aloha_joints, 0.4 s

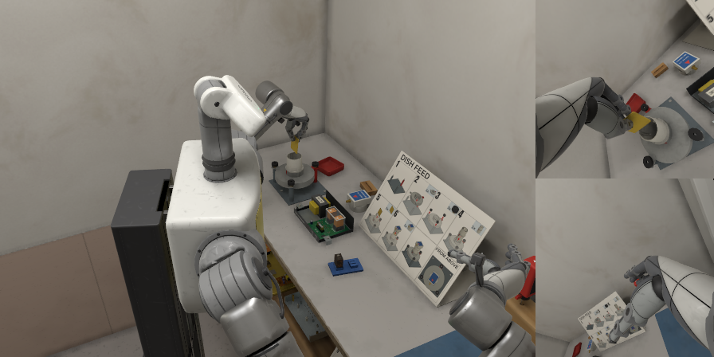R joints 29 42 -5 110 -97 57 -116, 578 -105 436, -7 97 -24, 99 4 -12, 104, tips 9 -10 133, 25 112 135, 7 113 135, -11 113 131. L joints -21 42 55 113 46 -88 -11, 260 779 228, -8 19 -98, -93 -37 0, 0, tips 17 -42 133, 26 -56 136, 6 -57 135, -11 -47 60. Torso joints 810. Base. Camera 145 -897 1165, 0 83 -55, 100 -3 -4
[-0.362, 0.740, 0.965, 1.978, 0.801, -1.528, -0.185, 0.00, 0.017, -0.042, 0.133, 0.026, -0.056, 0.136, 0.006, -0.057, 0.135, -0.011, -0.047, 0.060, 0.515, 0.726, -0.087, 1.923, -1.688, 0.997, -2.020, 1.00, 0.009, -0.010, 0.133, 0.025, 0.112, 0.135, 0.007, 0.113, 0.135, -0.011, 0.113, 0.131, 0.810, 0.000, 0.000, 0.000]

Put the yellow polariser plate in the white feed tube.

[-0.369, 0.717, 0.953, 1.969, 0.787, -1.503, -0.201, 0.00, 0.017, -0.057, 0.128, 0.024, -0.047, 0.132, 0.006, -0.050, 0.132, -0.011, -0.047, 0.060, 0.514, 0.726, -0.087, 1.923, -1.688, 0.997, -2.020, 1.00, 0.009, -0.010, 0.133, 0.025, 0.112, 0.135, 0.007, 0.113, 0.135, -0.011, 0.113, 0.131, 0.810, 0.000, 0.000, 0.000]
